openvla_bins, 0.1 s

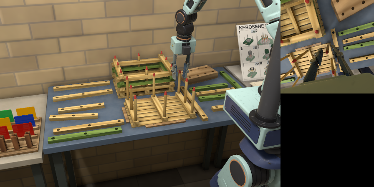R 183 -90 1316, -1 80 60, 97 -13 19, 38. Base. Camera 726, -1 -86 -51

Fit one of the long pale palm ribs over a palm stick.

128 113 119 128 128 128 70 128 128 128
